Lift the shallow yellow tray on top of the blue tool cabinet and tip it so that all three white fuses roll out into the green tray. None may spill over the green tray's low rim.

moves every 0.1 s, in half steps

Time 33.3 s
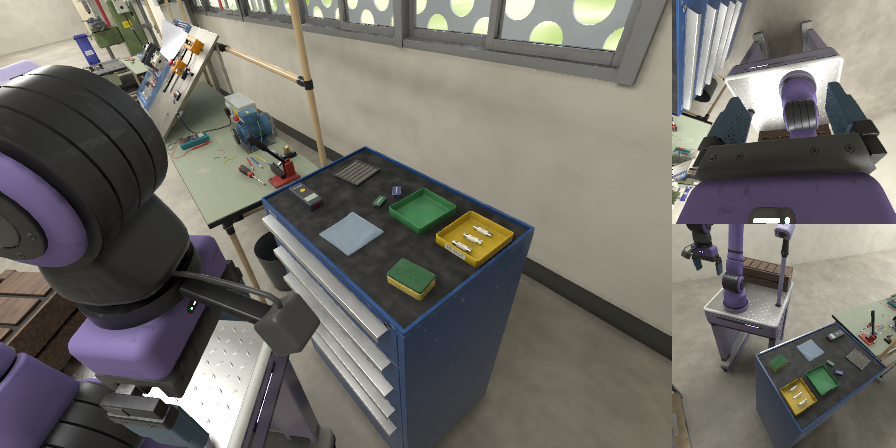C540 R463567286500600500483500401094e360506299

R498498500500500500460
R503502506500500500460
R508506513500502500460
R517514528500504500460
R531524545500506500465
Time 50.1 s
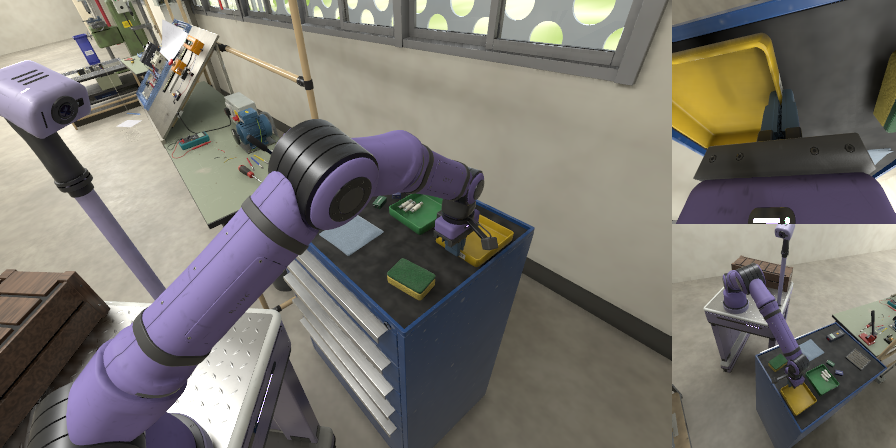C540 R551662401500600500418500442002e486556340

hold
hold
hold
R498488498
R498476498
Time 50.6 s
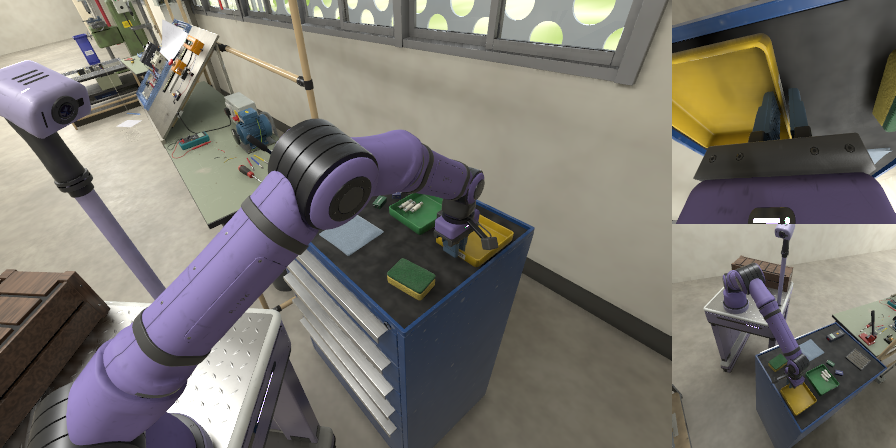C540 R550661401500600500418500442015e486556340

R498454498
R498430500
R496410496500500500540
R491398491500500500540
R484404486500500500540
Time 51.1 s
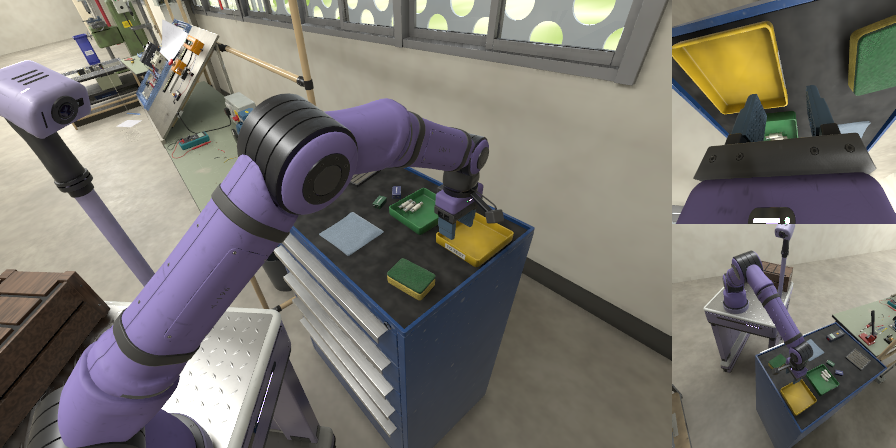C540 R550640400500600500418500442062e481546336

R482414484500500500540
R484438486500500500524e481468478
R487460489
R493478493
R496490496
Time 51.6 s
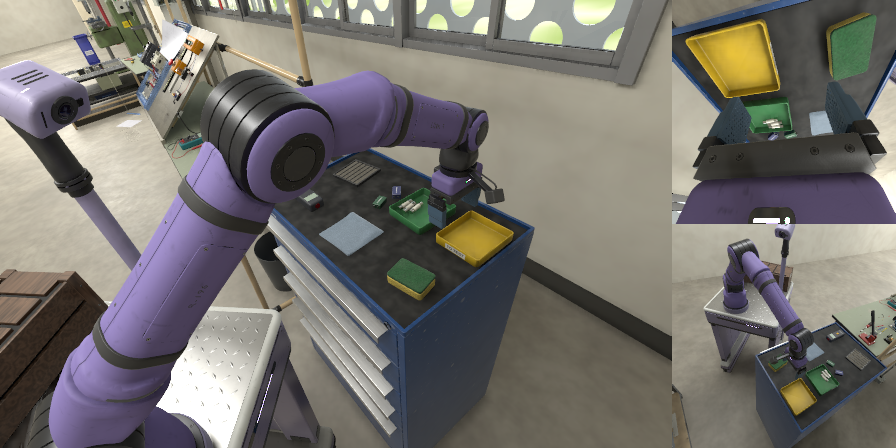C540 R547628397500600500418500442094e475538331

hold
hold
hold
hold
hold
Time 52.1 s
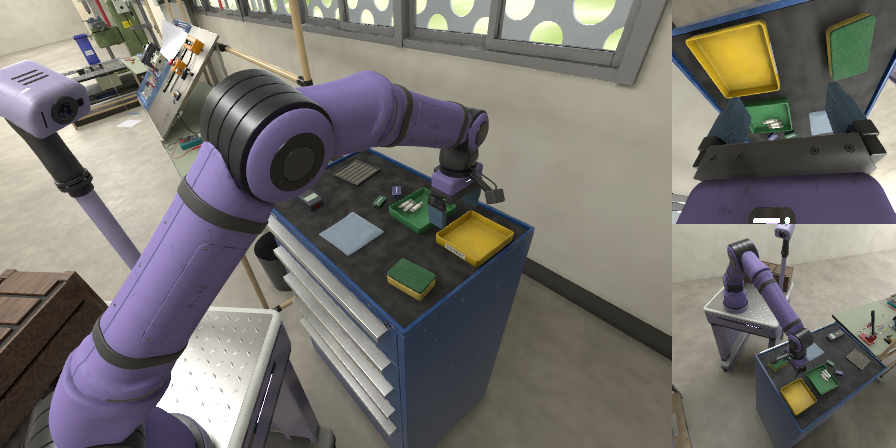C540 R547628397500600500418500442094e475538331

hold
hold
hold
hold
hold
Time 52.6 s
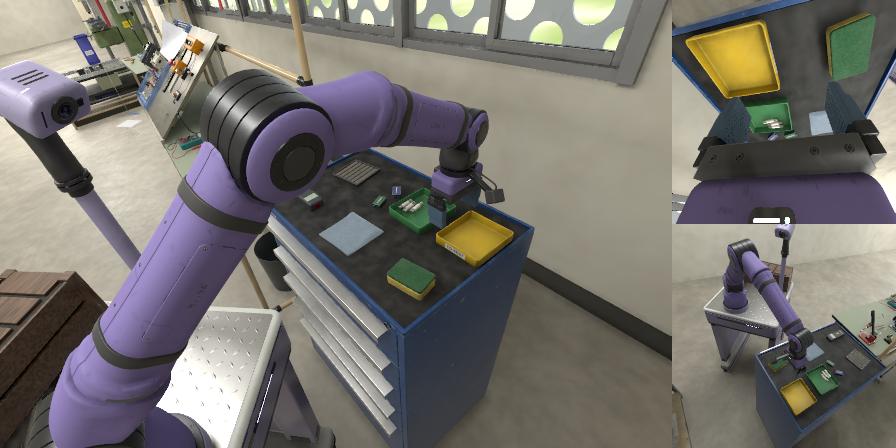C540 R547628397500600500418500442094e475538331

done
